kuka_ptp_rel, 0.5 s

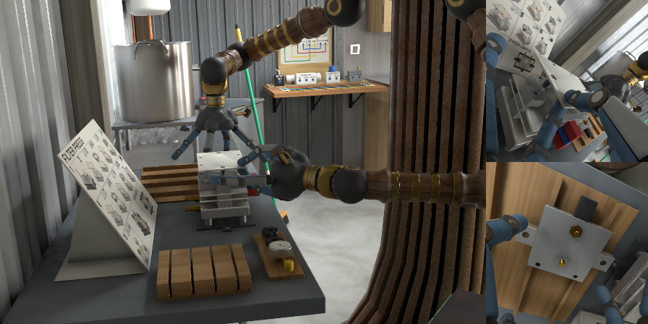R joints 69 71 -103 125 67 -90 11, 523 -294 84, 0 0 -100, 68 73 0, 150, tips 0 -85 179, 146 0 158, 0 85 179, -146 0 158. L joints 91 37 -120 113 121 -25 92, 592 14 153, 47 -88 3, 1 4 100, 0, tips 0 8 178, 116 0 177, 0 -9 178, -121 0 175. Torso joints 458. Base. Camera 1141 1104 484, -43 -86 -25, -89 46 -4

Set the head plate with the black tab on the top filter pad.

R: PTP_REL {A1 0.04, A2 -0.21, A3 -0.32, A4 -0.17, A5 -0.35, A6 0.18, A7 -0.10}
R: GRIP(147.9)
R: SET_thumb({thumb_x 0.0, thumb_y 3.1, thumb_z 0.0})
R: SET_middle({middle_x 0.0, middle_y -2.6, middle_z 0.0})
L: PTP_REL {A1 0.08, A2 -0.06, A3 -0.31, A4 -0.39, A5 0.03, A6 -0.04, A7 -0.17}
